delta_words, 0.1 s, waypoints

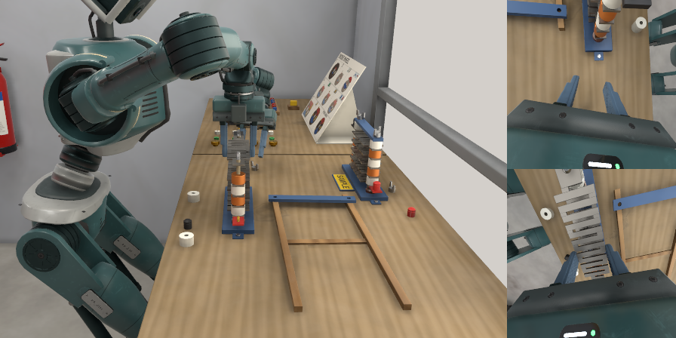R -29 334 1054, 0 100 1, 100 0 2, 50. L -2 412 1289, -12 86 -49, -97 0 23, 46. Base. Camera 490, 0 34 94, 100 -1 0

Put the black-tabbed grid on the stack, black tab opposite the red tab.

R down 6 tipnear 1 close 10 L right 0 tipaway 0 B500500500
